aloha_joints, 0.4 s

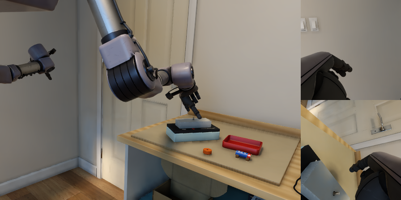R joints -10 27 103 16 -42 -31, 480 -447 920, 32 -45 -83, 86 51 6, 72, tips 15 -13 123, 26 105 125, 5 44 74, -11 40 67, -27 37 61. L joints 1 3 98 -48 -64 103, 517 407 1005, 61 14 -78, -8 -97 -24, 96, tips 15 12 123, 26 -105 124, 5 -106 125, -16 -106 122, -40 -102 103. Torso joints 655. Base. Camera -479 -624 1151, 91 36 -20, 37 -93 5
[0.018, 0.059, 1.715, -0.841, -1.109, 1.789, 1.00, 0.015, 0.012, 0.123, 0.026, -0.105, 0.124, 0.005, -0.106, 0.125, -0.016, -0.106, 0.122, -0.040, -0.102, 0.103, -0.168, 0.476, 1.791, 0.276, -0.728, -0.539, 0.75, 0.015, -0.013, 0.123, 0.026, 0.105, 0.125, 0.005, 0.044, 0.074, -0.011, 0.040, 0.067, -0.027, 0.037, 0.061, 0.655, 0.000, 0.000, 0.000]

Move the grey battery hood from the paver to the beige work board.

[0.018, 0.059, 1.715, -0.841, -1.109, 1.789, 1.00, 0.015, 0.012, 0.123, 0.026, -0.105, 0.124, 0.005, -0.106, 0.125, -0.016, -0.106, 0.122, -0.040, -0.102, 0.103, -0.167, 0.471, 1.781, 0.276, -0.720, -0.545, 0.71, 0.015, -0.009, 0.124, 0.026, 0.103, 0.126, 0.005, 0.044, 0.075, -0.011, 0.040, 0.067, -0.027, 0.037, 0.060, 0.655, 0.000, 0.000, 0.000]
